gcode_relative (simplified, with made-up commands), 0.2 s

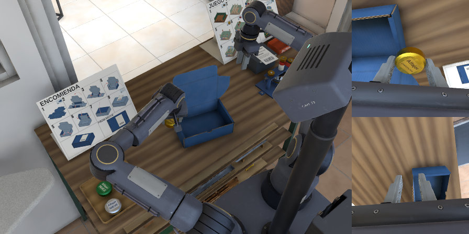R 513 -335 226, 2 11 -99, -97 26 1, 30. L 524 4 112, 30 -16 -94, 45 89 0, 55. Base. Camera -222 480 1150, 55 -36 -76, -59 -81 -3

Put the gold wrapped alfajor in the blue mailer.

T1 G91 G1 X-0.1 Y-0.7 Z-0.2
T2 G91 G1 X-5.7 Y-54.2 Z1.0 A-0.1 B-0.5 C4.0 S52.8
